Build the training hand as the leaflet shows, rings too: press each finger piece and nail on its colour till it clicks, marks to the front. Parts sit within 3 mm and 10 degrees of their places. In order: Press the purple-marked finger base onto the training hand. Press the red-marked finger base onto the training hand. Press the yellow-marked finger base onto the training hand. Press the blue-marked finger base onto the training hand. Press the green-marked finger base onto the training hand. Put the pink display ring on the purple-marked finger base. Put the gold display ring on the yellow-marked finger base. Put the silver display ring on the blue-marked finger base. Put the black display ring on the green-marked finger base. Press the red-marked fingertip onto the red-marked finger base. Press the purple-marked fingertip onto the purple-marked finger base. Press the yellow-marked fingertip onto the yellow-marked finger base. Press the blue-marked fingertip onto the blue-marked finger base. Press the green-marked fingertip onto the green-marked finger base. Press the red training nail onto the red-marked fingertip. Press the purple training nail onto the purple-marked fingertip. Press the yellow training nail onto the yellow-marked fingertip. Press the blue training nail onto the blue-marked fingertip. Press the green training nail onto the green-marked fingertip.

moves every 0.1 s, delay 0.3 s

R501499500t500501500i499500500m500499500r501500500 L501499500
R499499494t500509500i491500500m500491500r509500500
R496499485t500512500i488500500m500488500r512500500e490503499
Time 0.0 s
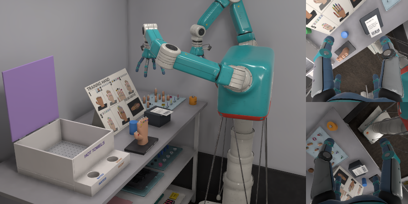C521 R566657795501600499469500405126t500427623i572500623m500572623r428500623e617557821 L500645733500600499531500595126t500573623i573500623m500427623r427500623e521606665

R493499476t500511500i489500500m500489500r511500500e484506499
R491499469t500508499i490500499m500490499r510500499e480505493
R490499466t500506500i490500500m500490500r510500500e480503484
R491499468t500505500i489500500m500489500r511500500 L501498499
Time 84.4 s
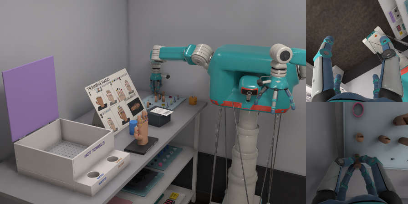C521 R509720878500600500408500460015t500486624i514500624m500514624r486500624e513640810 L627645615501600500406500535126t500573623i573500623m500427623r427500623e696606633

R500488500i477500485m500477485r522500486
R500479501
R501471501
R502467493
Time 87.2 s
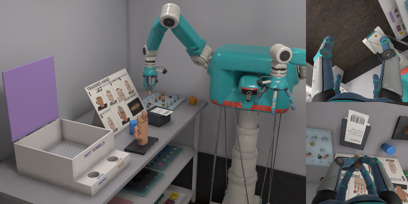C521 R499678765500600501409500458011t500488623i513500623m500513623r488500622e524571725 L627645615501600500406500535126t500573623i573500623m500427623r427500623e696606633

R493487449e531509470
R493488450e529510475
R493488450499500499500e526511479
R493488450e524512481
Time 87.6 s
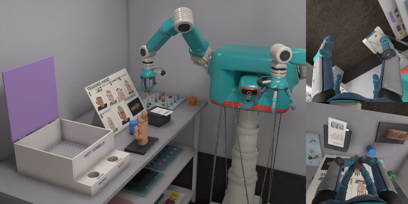C521 R496673742499600501409500458011t500488623i513500623m500513623r488500622e539573708 L627645615501600500406500535126t500573623i573500623m500427623r427500623e696606633

R494488449500499500500e521512483
R494488449e517511486
R493487450e513513487
R493495454e510524482
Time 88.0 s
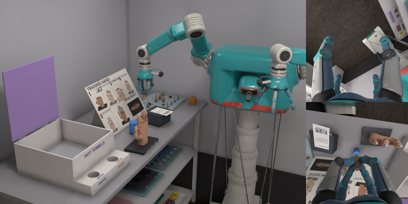C521 R493669720500600501410501457011t500488623i513500623m500513623r488500622e551579698 L627645615501600500406500535126t500573623i573500623m500427623r427500623e696606633

R495509460e505533479
R497520472e499530483
R498526487e497527486
R499524498499500500500e497526488
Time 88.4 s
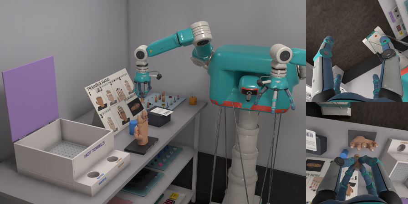C521 R490666698499600502410500457011t500488623i513500623m500513623r488500622e558586691 L627645615501600500406500535126t500573623i573500623m500427623r427500623e696606633

R500518502e499522491
R501510501e501513495
hold
hold
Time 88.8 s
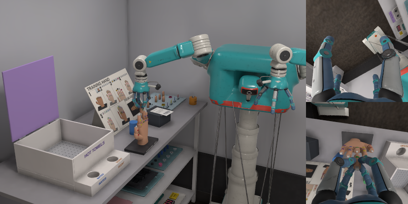C521 R489676693500600502410500457011t500488623i513500623m500513623r488500622e558599684 L627645615501600500406500535126t500573623i573500623m500427623r427500623e696606633

hold
hold
hold
R500500502500499500500
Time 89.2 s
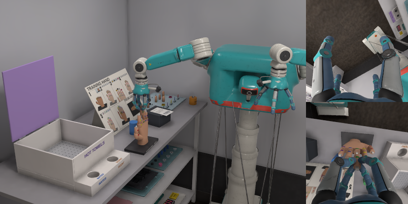C521 R489679693500600501410500457011t500488623i513500623m500513623r488500622e558602682 L627645615501600500406500535126t500573623i573500623m500427623r427500623e696606633

R500502502499496500500
R500503502499495500500t500517490i477499486r522499487
R500503501499495500500
R500503501499495501500
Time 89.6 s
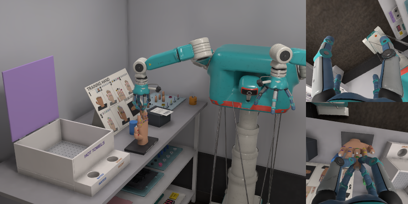C521 R489679693500600501410500456011t500488623i513500623m500513623r488500622e558602683 L627645615501600500406500535126t500573623i573500623m500427623r427500623e696606633

R500503501499494501500i477499486r522499487
R500503501499495500500i477499485r522499487
R500503502i477499485r522499487
R500504501i477499485r522499486
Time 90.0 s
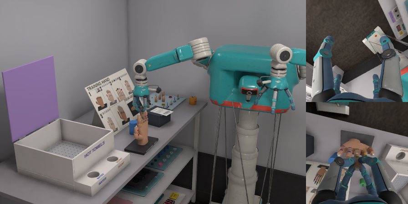C521 R489681693499600500414499450011t500488623i513500623m500513623r488500623e557602683 L627645615501600500406500535126t500573623i573500623m500427623r427500623e696606633

R501504501i477499485r522499486
R501504501i477499485r522499486
R501504501i477499485r522499486
R500504501i477499485r522499486e502510496
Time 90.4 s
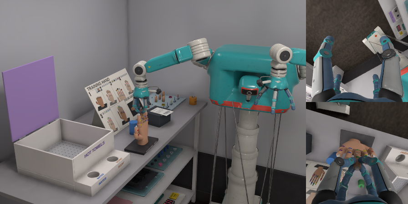C521 R489683693499600499416499446011t500488623i513500623m500513623r488500623e556603682 L627645615501600500406500535126t500573623i573500623m500427623r427500623e696606633

R500504501i477499485r522499486e502514495
R500504501i477499485m500477486r522499486e501510497
R500503501i477499485r522499486
R501504502i477499485r521499487
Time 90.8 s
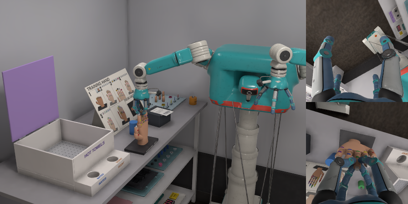C521 R489686693499600499416499446011t500488623i513500623m500513623r488500623e557605682 L627645615501600500406500535126t500573623i573500623m500427623r427500623e696606633

R500505502i477499485r521499487
R500506502i477499485r521499487
R500508502i477499486r521499487
R500509502i477499486r521499487
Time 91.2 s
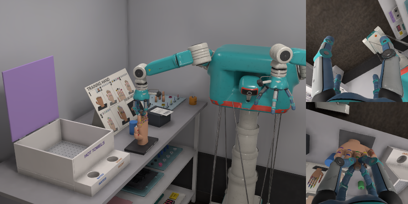C521 R489686693499600499416498446011t500488623i513500623m500513623r488500622e557608681 L628645615500600500406500535126t500573623i573500623m500427623r427500623e696606633

R500510502t500516491m500476485r523500486
R500511502
R499500501500500500500
hold
hold
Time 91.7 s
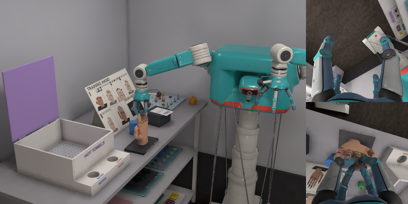C521 R489687693498600499416498446011t500488622i513500622m500513623r488500622e557608681 L628645615500600500406500535126t500573623i573500623m500427623r427500623e696606633

hold
hold
hold
R500497502
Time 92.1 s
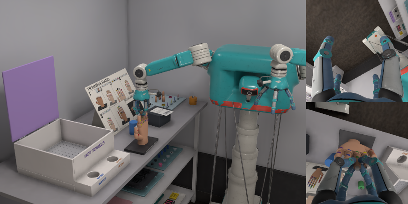C521 R489686693499600499416498446011t500488623i513500623m500513623r488500622e557608681 L628645615501600501406500535126t500573623i573500623m500427623r427500623e696606633

R500494502
hold
R500494502500500500500
hold
hold
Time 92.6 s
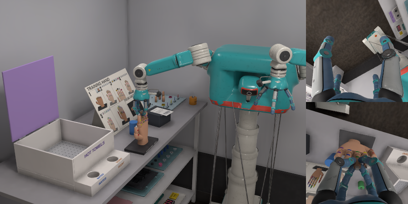C521 R489686693499600499416499446011t500488623i513500623m500513623r488500623e557608681 L627645615501600501406500535126t500573623i573500623m500427623r427500623e696606633

R501498501
hold
hold
hold
R500498501
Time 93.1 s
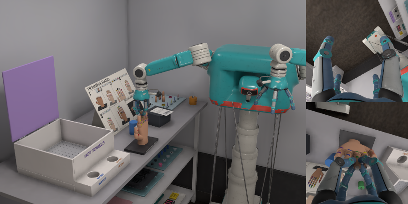C521 R489686693499600499416499446011t500488623i513500623m500513623r488500623e557608681 L627645615501600500406500535126t500573623i573500623m500427623r427500623e696606633

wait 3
Rt500512493i483500490m500483490r517500490
Rt500503499i495500498m500495498r505500498
Rt500499500i501500500m500501500r499500500
R501499501t500498500i502500500m500502500r498500500
Rt500497500i503500500m500503500r497500500
Rt500497500i503500500m500503500r497500500
Rt500496500m500503500
Rt500496500i502500500m500503500
Rt500496500m500503500
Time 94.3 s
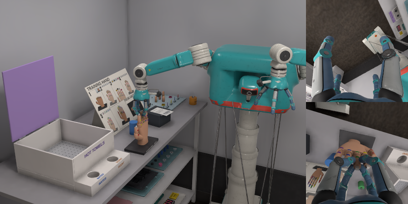C521 R489686693499600499416498446016t500486623i516500623m500515623r485500623e557608681 L627645615501600500406500535126t500573623i573500623m500427623r427500623e696606633

Rm500503500
R500496501
R500488502
R500478502t500498501m500502501
R500470503m500500501e502474509
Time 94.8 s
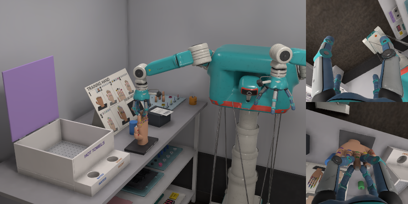C521 R489686693499600499416499446020t500483622i518500623m500517622r483500623e557608681 L627645615501600501406500535126t500573623i573500623m500427623r427500623e696606633

R500463502t500501500m500499500e501459516
R501455504500501500500e503455520
R502450508r499500500e506461520
R504450516e509469518
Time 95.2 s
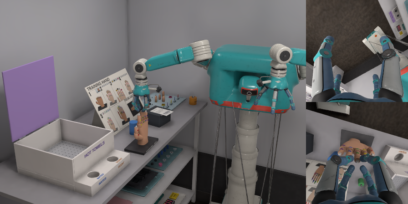C521 R489678693499600499416499446025t500481623i518500623m500519623r483500623e558602683 L627645615501600501406500535126t500573623i573500623m500427623r427500623e696606633

R506453525500501500500e511477514
R509463537e510480513
R512476545500502500500e507481514
R513490551e502482515
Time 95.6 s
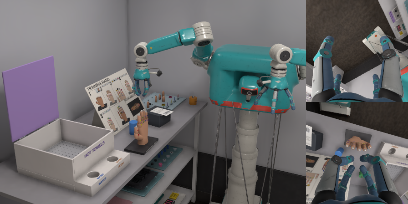C521 R490658697499600499415498447023t500482623i518500623m500518623r482500623e560585691 L627645615501600501406500535126t500573623i573500623m500427623r427500623e696606633

R513502553501501500500e497485514
R512510552501502500500e491487513
R512515551e486489513
R512517551500502500500e482489515
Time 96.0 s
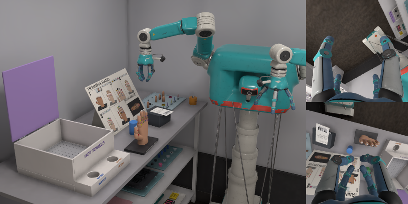C521 R494648715499600498414498449023t500482623i518500623m500518623r482500623e563576698 L627645615501600501406500535126t500573623i573500623m500427623r427500623e696606633

R512517550e478489518
R512518550501502500500e474488522
R512518550501502500500e470488526
R513518550501502500500e468489531
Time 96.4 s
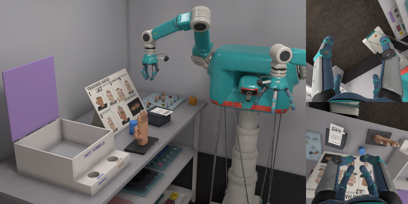C521 R500654737499600498413498451023t500482623i518500623m500518623r482500623e558570704 L627645615501600501406500535126t500573623i573500623m500427623r427500623e696606633

R513518551501502500500e466490537
R512517550500502500500e466492543
R511517550500502500500e468495548
R512518551501502500500e470498551
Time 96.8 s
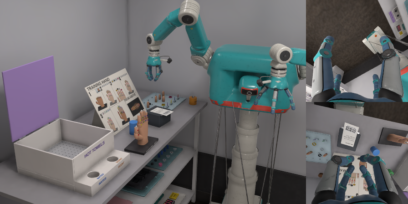C521 R505661756499600499412499453023t500482623i518500623m500518623r482500623e544565716 L627645615501600501406500535126t500573623i573500623m500427623r427500623e696606633

R513518551501502500500e471503551
R513518550e468512543
R512519549501502500500e463523535
R512519550e464528534
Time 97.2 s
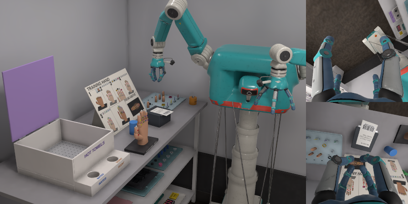C521 R511670781499600499410499456023t500482623i518500623m500518623r482500623e530562737 L627645615501600501406500535126t500573623i573500623m500427623r427500623e696606633

R512518551501501500500e467532537
R512517550500502500500e474532539
R512518550e476536539
R513519550501501501500e478541538
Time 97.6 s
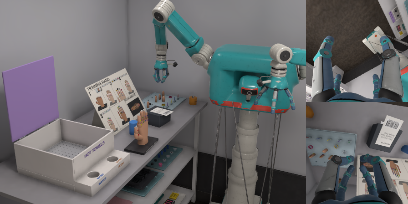C521 R516679803500600499409499458023t500482623i518500623m500518623r482500623e515571755 L627645615501600501406500535126t500573623i573500623m500427623r427500623e696606633

R513518550501502501500
R512518549
R513519549500501500500
R513519550501501500500
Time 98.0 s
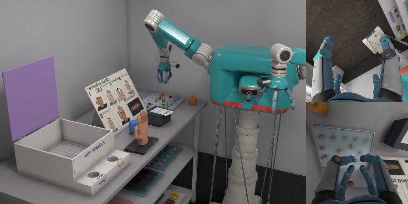C521 R522687825500600499408499460023t500482623i518500623m500518623r482500623e503587772 L627645615501600500406500535126t500573623i573500623m500427623r427500623e696606633

R512518549501502500500
R512519546
R511521541
R508524529
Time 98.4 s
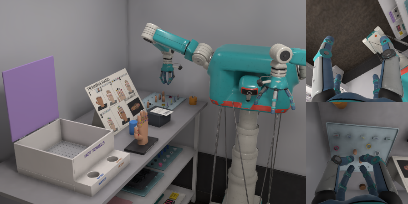C521 R527695847500600499407500462023t500482623i518500623m500518623r482500623e500607789 L627645615501600501406500535126t500573623i573500623m500427623r427500623e696606633

R504524517500501500500
R502519508
R501513503
hold
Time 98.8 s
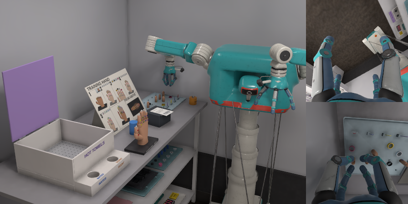C521 R532705864500600499407500463023t500482623i518500623m500518623r482500623e505625801 L627645615501600500406500535126t500573623i573500623m500427623r427500623e696606633

R499501500
hold
hold
hold
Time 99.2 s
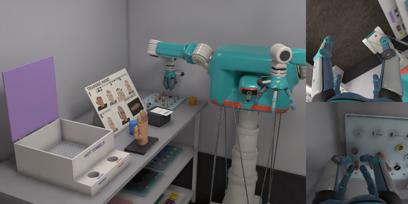C521 R532711866500600499407500464023t500482623i518500623m500518623r482500623e507630804 L627645615501600500406500535126t500573623i573500623m500427623r427500623e696606633

R503506502501500501500t500496500i504500500m500504500r496500500
R505514503
R505519503
R502521502
R501522500
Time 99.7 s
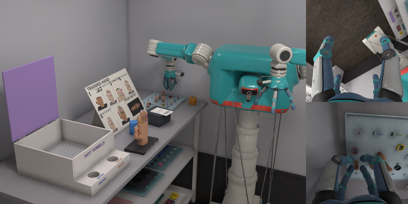C521 R532712866499600500407499464023t500481623i518500623m500518623r482500623e507631804 L627645615501600500406500535126t500573623i573500623m500427623r427500623e696606633

R500520500
R500515500
R501510500
R500505500
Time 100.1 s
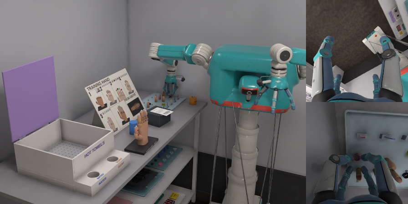C521 R534722867499600500407500464030t500478623i522500623m500522623r478500623e509636806 L627645615501600500406500535126t500573623i573500623m500427623r427500623e696606633

hold
hold
hold
Rr499500500
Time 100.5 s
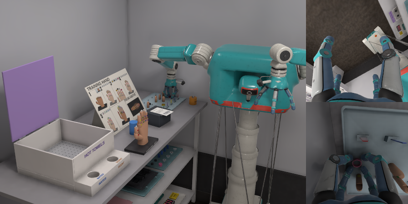C521 R534726867499600500407500464030t500478623i522500623m500522623r478500623e510639807 L627645615501600500406500535126t500573623i573500623m500427623r427500623e696606633

Rt500499501
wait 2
Rt500505500i495500500m500495500r505500500
hold
Rt500505500i495500500r505500500
Rt500506500i494500500m500495500r505500500
Rt500506500i494500500m500495500r505500500
Rt500506500i494500500m500495500r506500500
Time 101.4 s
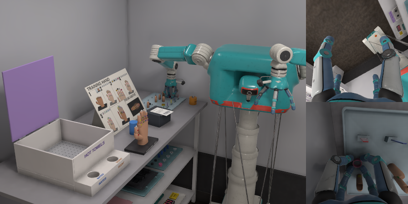C521 R534726867500600501407500464025t500480624i519500623m500519623r481500623e510639807 L628645615501600500406500535126t500573623i573500623m500427623r427500623e696606633

Rt500508499i499500499m500499500r501500499
Rt500507499
Rt500505497i494500497m500495498r505500497
Rt500504497r506500498
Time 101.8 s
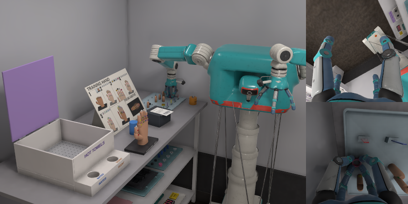C521 R534726867500600501407501464020t500482625i516500625m500516624r483500625e510639807 L628645615500600500406500535126t500573623i573500623m500427623r427500623e696606633

R496501499
R497497499r505500499
R499492500
R500487501
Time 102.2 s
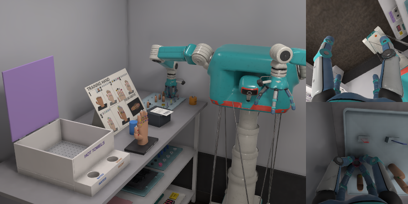C521 R534726867500600501407501464019t500483624i516500624m500516624r484500624e510639807 L627645615501600500406500535126t500573623i573500623m500427623r427500623e696606633

R501486500
R501489500m500498499
R500493501
hold
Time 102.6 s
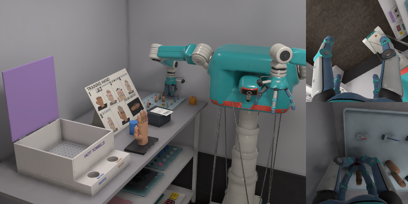C521 R534723867499600500407499464014t500486623i513500623m500514623r485500624e509637807 L627645615501600500406500535126t500573623i573500623m500427623r427500623e696606633

hold
hold
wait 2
R500500500
hold
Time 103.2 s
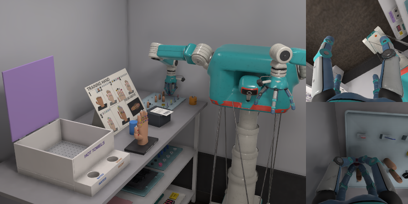C521 R534721867499600500407499464014t500486623i513500623m500514623r485500624e509635806 L627645615501600500406500535126t500573623i573500623m500427623r427500623e696606633

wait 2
Rt500501500i499500500m500499500r502500500
R501499500t500500501i499500500m500499500r501500500
Rt500498500i502500500m500502500r498500500
R500499500t500497500i503500500m500503500r497500500
Rt500496500i505500500m500505500r495500500
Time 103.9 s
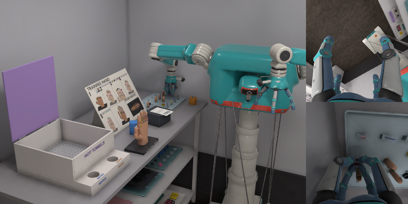C521 R534721867499600500407499464014t500486623i513500623m500514623r485500624e509635806 L627645615501600500406500535126t500573623i573500623m500427623r427500623e696606633

Rt500494500i508500500m500508500r493500500
Rm500506500r494500499
hold
Rt500498500
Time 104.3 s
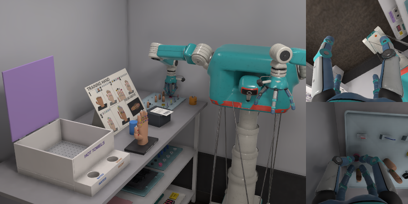C521 R534721867499600500407499464021t500482623i516500623m500517623r482500624e509635806 L627645615501600500406500535126t500573623i573500623m500427623r427500623e696606633

Rr499500500
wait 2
R499493499
R498486498
R497483498
